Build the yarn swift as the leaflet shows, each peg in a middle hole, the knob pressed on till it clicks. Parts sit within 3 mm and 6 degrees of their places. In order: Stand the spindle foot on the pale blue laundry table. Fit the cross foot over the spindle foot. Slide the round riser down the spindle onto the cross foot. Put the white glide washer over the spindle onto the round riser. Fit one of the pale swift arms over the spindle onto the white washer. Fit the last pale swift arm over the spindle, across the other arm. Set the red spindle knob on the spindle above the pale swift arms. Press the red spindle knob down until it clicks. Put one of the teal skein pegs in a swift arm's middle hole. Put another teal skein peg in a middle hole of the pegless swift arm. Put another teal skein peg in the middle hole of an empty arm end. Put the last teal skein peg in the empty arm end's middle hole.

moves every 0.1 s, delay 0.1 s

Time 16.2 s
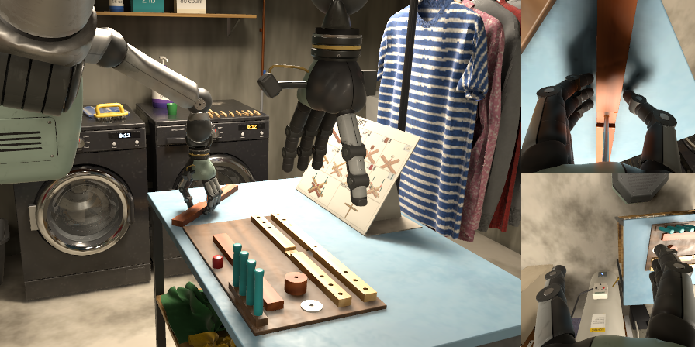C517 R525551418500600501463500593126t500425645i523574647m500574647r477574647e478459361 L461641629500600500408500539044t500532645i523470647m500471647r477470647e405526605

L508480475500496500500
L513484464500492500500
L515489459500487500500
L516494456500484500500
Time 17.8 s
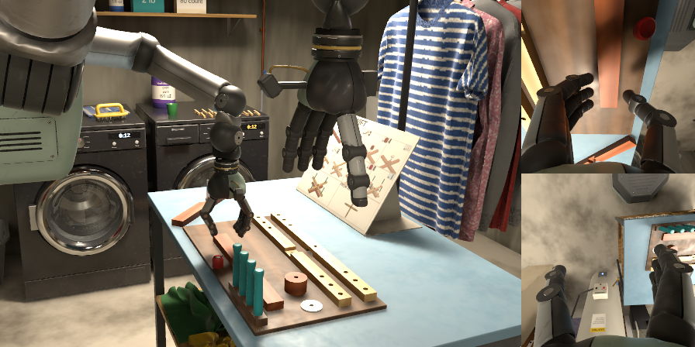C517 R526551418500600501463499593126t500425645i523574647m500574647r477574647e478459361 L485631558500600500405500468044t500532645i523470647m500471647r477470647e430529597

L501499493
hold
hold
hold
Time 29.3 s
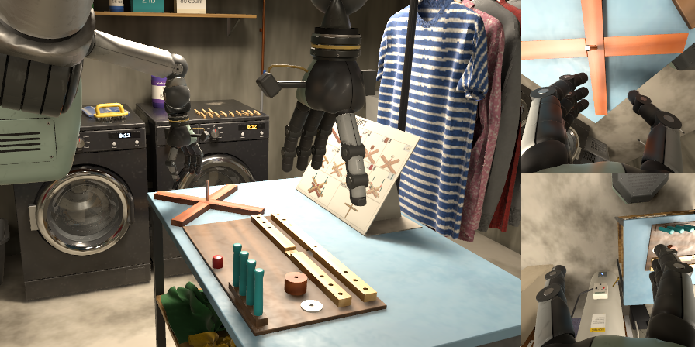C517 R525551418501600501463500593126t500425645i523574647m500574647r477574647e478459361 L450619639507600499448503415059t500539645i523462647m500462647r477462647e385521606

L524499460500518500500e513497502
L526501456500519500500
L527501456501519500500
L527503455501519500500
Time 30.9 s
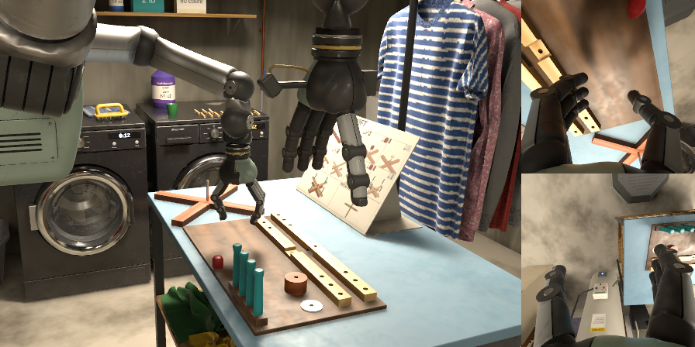C517 R526551418501600501463500593126t500425645i523574647m500574647r477574647e478459361 L493624562502600497401502514059t500539645i523462647m500462647r477462647e432524596

L525502455501518500500
L526502455500519500500
L526502456500519500500e540501467
L525503457501519500500e537499465
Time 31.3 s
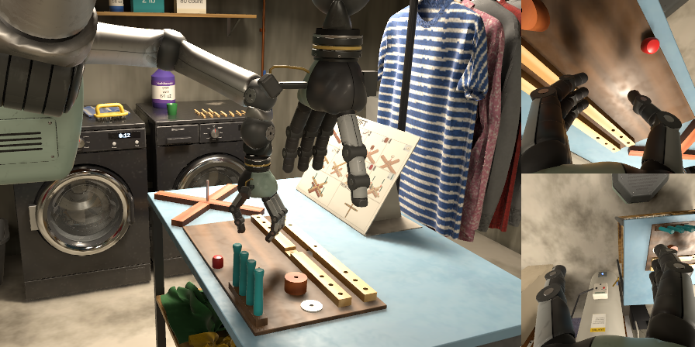C517 R526551418500600501463500593126t500425645i523574647m500574647r477574647e478459361 L504625543501600498409502541059t500539645i523462647m500462647r477462647e449526585

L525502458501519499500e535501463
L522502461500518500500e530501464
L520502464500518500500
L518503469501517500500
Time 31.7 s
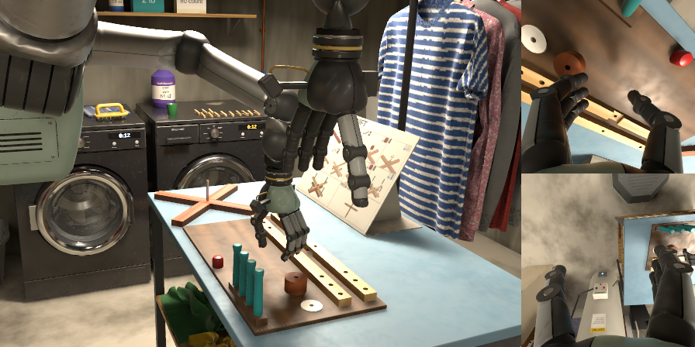C517 R526551418500600501463499593126t500425645i523574647m500574647r477574647e478459361 L515626524500600499424501565059t500539645i523462647m500462647r477462647e463526569

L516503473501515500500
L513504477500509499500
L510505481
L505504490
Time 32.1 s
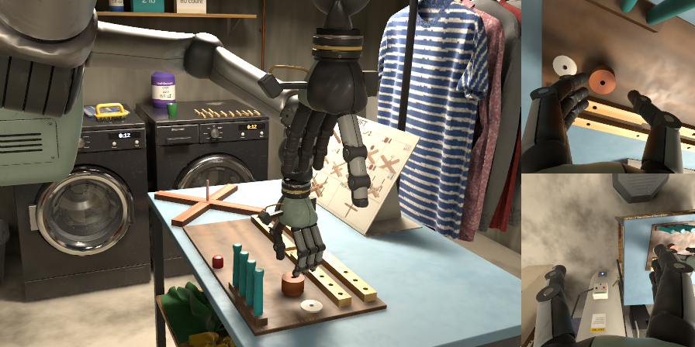C517 R526551418500600501463499593126t500425645i523574647m500574647r477574647e478459361 L522628511499600500440500580059t500539645i523462647m500462647r477462647e471527555

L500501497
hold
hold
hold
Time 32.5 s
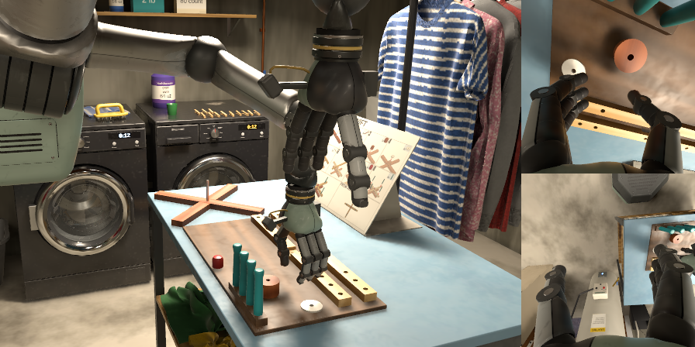C517 R526551418500600501463499593126t500425645i523574647m500574647r477574647e478459361 L524629508500600500440500580059t500539645i523462647m500462647r477462647e472528552

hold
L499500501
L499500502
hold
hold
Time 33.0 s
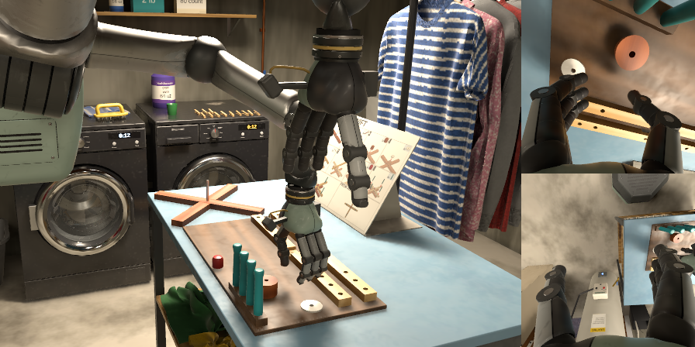C517 R526551418500600501463499593126t500425645i523574647m500574647r477574647e478459361 L524630508500600499440500580059t500539645i523462647m500462647r477462647e472528552

L498499501
hold
L495499499
L487499497
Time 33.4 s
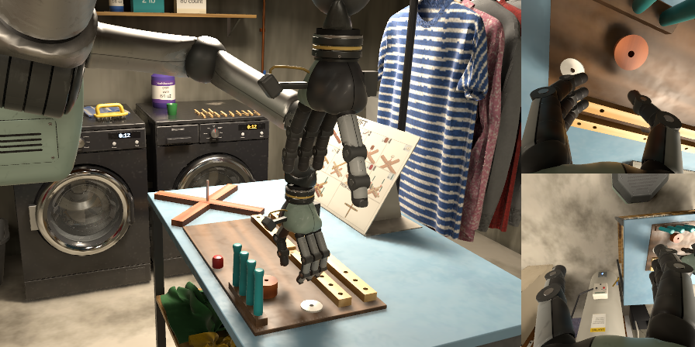C517 R526551418500600501463499593126t500425645i523574647m500574647r477574647e478459361 L524630509500600499440500580059t500539645i523462647m500462647r477462647e472528552

L477499495
L469499492
L469499491e494500511
L475500493
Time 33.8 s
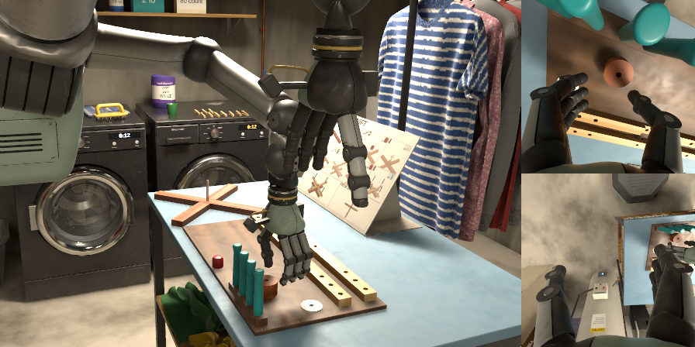C517 R526551418500600501463499593126t500425645i523574647m500574647r477574647e478459361 L513630506500600499440500580059t500539645i523462647m500462647r477462647e470528557

L485499497
L493499499
L498499500
hold
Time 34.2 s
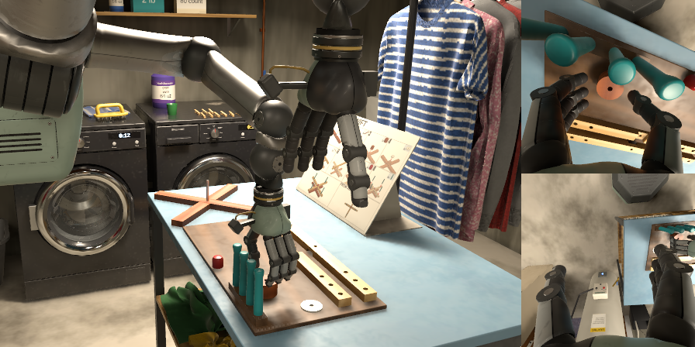C517 R526551418500600501463499593126t500425645i523574647m500574647r477574647e478459361 L508629505500600500440500580059t500539645i523462647m500462647r477462647e469528560

hold
L499505503
L499511505499500501500
L499515504
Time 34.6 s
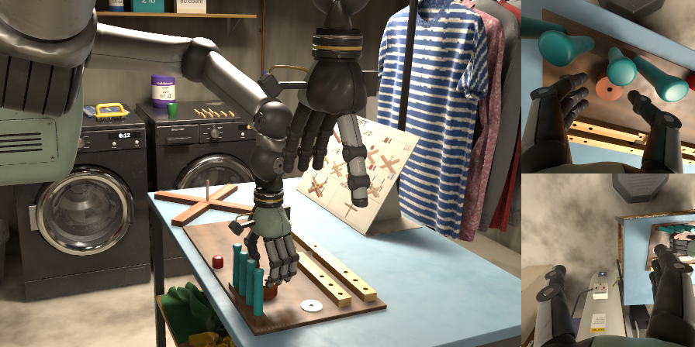C517 R526551418500600501463499593126t500425645i523574647m500574647r477574647e478459361 L508631505500600499440500580059t500539645i523462647m500462647r477462647e469529560

L499516502500500500500
L499513501
L498509500
L498504500
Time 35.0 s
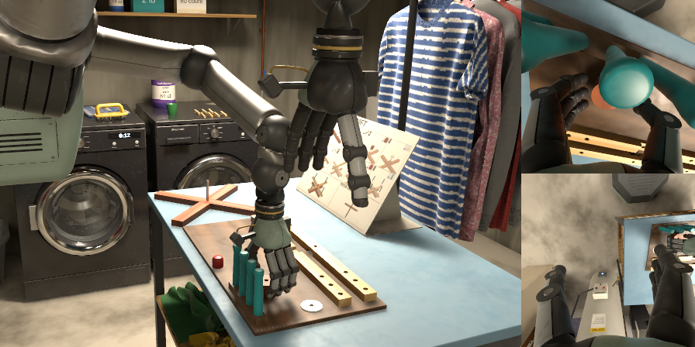C517 R526551418500600501463499593126t500425645i523574647m500574647r477574647e478459361 L508638506499600499440500580059t500539645i523462647m500462647r477462647e468533559

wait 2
Lt500498500i500502500m500502500r500502500
Lt500495500i500505500m500505500r500505500
hold
Lt500495500i500505500m500505500r500505500
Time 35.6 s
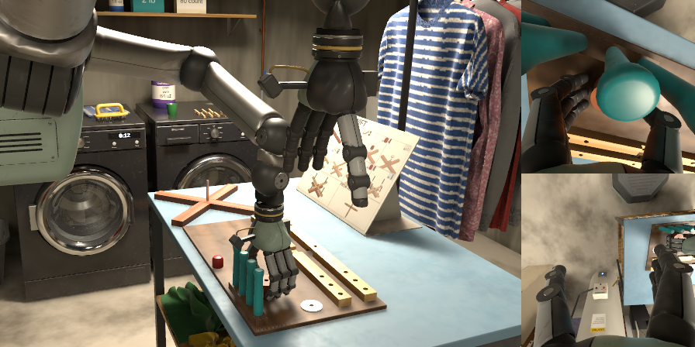C517 R526551418500600501463499593126t500425645i523574647m500574647r477574647e478459361 L508638506499600499440500580057t500538645i523464647m500464647r477464647e468534559

Lt500495500i500506500m500505500r500505500
Lt500495500i500506500m500505500r500505500
Lt500495500i500506500m500505500r500505500
Lt500495500i500506500m500505500r500505500
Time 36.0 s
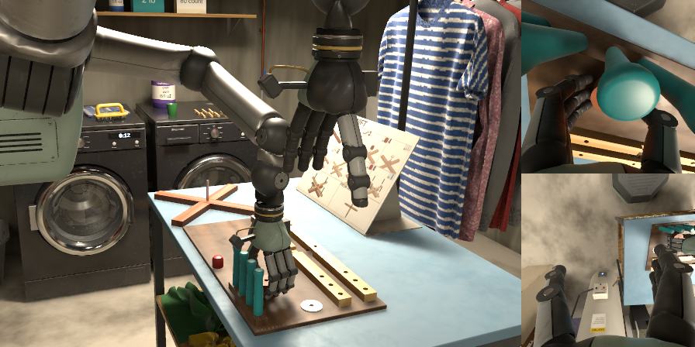C517 R526551418500600501463499593126t500425645i523574647m500574647r477574647e478459361 L508638506499600499440500580046t500533645i523470647m500469647r477469647e468534559

Lt500501500i500506500m500501500r500505500
Li500506500r500505500
Li500506499m500500499r500505500
Li500506499r500505500
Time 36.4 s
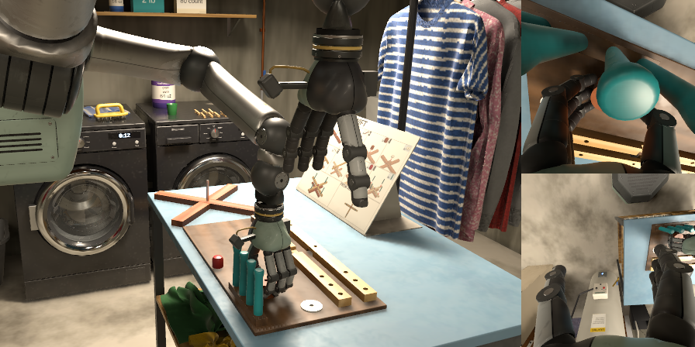C517 R526551418500600501463499593126t500425645i523574647m500574647r477574647e478459361 L508638506499600499440500580045t500533645i523477647m500470647r477476647e468534559

Li500506500r500505500
Lr500505500
Li500505500r500505500
Li500506500r500505500
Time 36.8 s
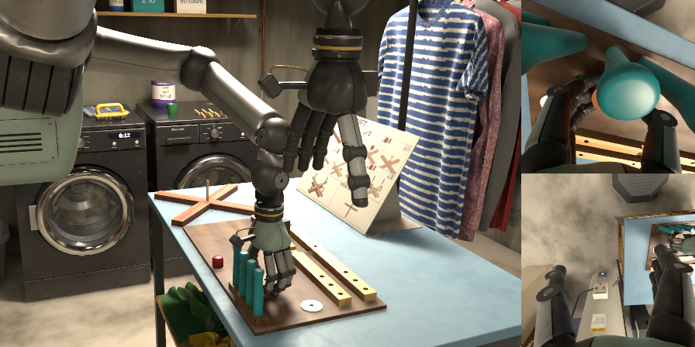C517 R526551418500600501463499593126t500425645i523574647m500574647r477574647e478459361 L508638506499600499440500580046t500533645i523483647m500470646r477480647e468534559

Li500503500r500505500
Lt500495499i500502499m500502500r500502499
Lt500484497i500506497m500507499r500506498
Lt500475493i500511495m500512498r500510496
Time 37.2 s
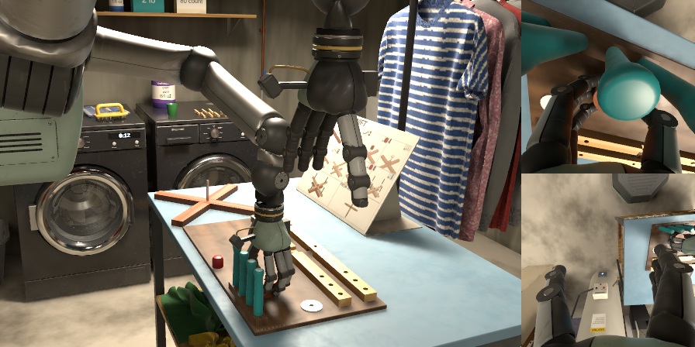C517 R526551418500600501463499593126t500425645i523574647m500574647r477574647e478459361 L508638506499600499440500580046t500534645i523485647m500470646r477484647e468534559

L499498501t500473491i500514494m500513497r500512495
L498491502t500473491i500517494m500513497r500515495
L496483507500501500500m500514497
L491483522500504500500
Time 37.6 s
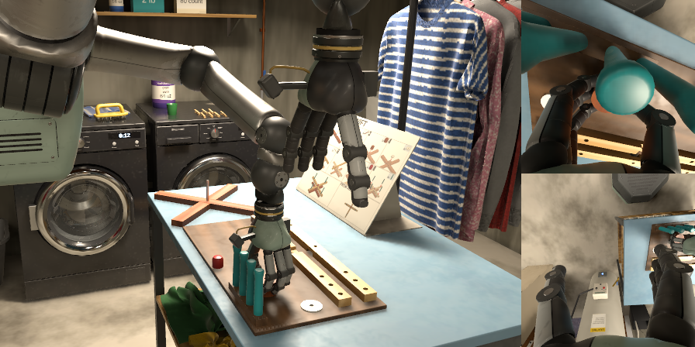C517 R526551418500600501463499593126t500425645i523574647m500574647r477574647e478459361 L508637506499600499440500580039t500530644i523485647m500473646r477484646e468533559

L486486538500507500500e483484530
L483488547500510500500
L482490550500512500500
L482492551500512500500
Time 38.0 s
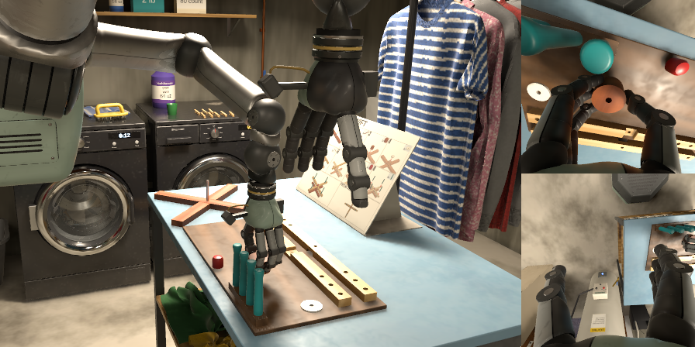C517 R526551418500600501463499593126t500425645i523574647m500574647r477574647e478459361 L504630520499600499448500586039t500530644i523486647m500473646r477485647e461526571

L482493550500512500500
L482493549500511500500e472487526
L482492550500511500500
L482493550501511501500
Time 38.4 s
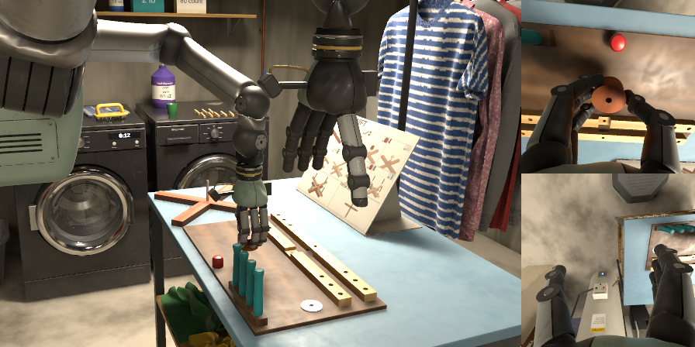C517 R526551418500600501463499593126t500425645i523574647m500574647r477574647e478459360 L497627543499600499464501593039t500530644i523486647m500473646r477485647e448521586

L482493549501511501500
L483493549500511500500
L482493550500511500500e470491515
L482492550500511500500e472491512
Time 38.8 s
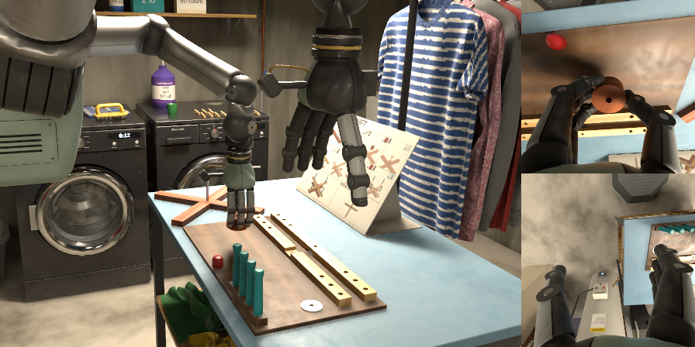C517 R526551418500600501463499593126t500425645i523574647m500574647r477574647e478459361 L489624568499600499483501599039t500530644i523486647m500473646r477485647e430516597

L482492549501511500500e473492511
L482493548501511500500e475494509
L482493549500511501500e477494508
L482493549500511501500e480495506
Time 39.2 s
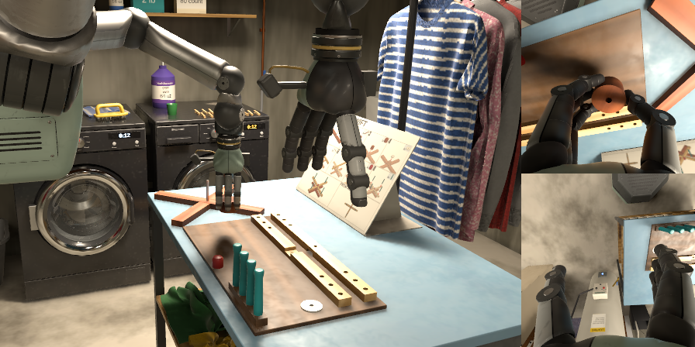C517 R525551418500600501463499593126t500425645i523574647m500574647r477574647e478459361 L483622587499600500498500600039t500530644i523486647m500473646r477485647e421514601

L482493548501511500500e483496504
L483492548501511500500e486496503
L482492549501511500500e489496502
L482493549501511500500e491501502
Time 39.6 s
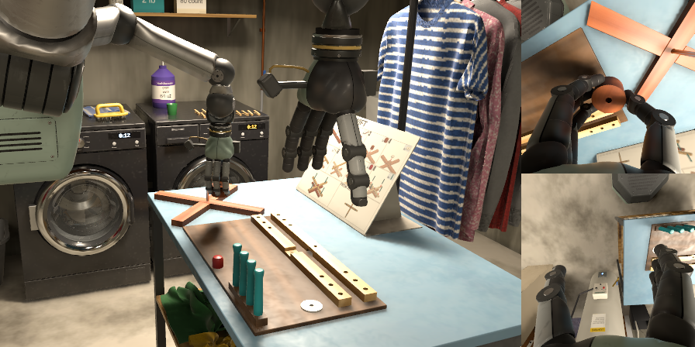C517 R525551418500600501463499593126t500425645i523574647m500574647r477574647e478459361 L477619609499600500515501599039t500530644i523486647m500473646r477485647e412512604

L482493549500512500500e495506501
L482495547500513501500e500504501
L484495544501513500500e505501499
L488497534501508500500e506503500
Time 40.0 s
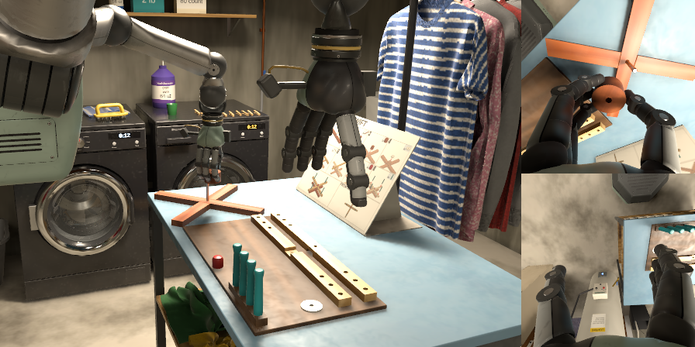C517 R525551418500600501463500593126t500425645i523574647m500574647r477574647e478459361 L470617631499600500532501595039t500530644i523486647m500473646r477485647e409513604

L491500523e507508499
L495501510
hold
hold
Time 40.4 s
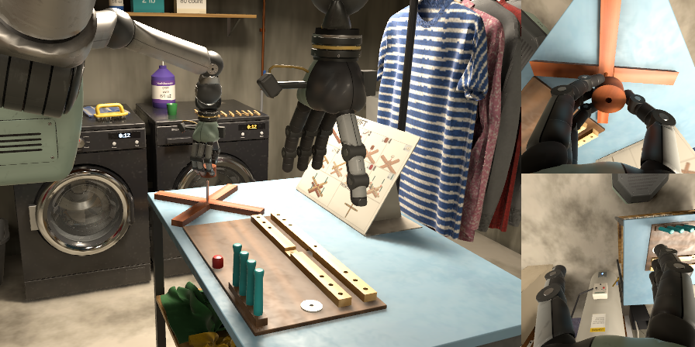C517 R525551418500600501463500593126t500425645i523574647m500574647r477574647e478459361 L466617643499600500539501592039t500530644i523486647m500473646r477485647e411515604

hold
hold
hold
L500498498
hold
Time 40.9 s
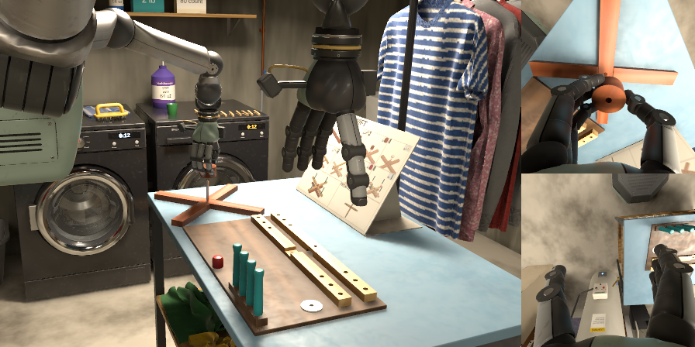C517 R525551418501600501463500593126t500425645i523574647m500574647r477574647e478459361 L466617643499600500539500592039t500530644i523486647m500473646r477485647e410514604

L500499498
hold
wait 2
L498500496498500500500
L497501494497500500500
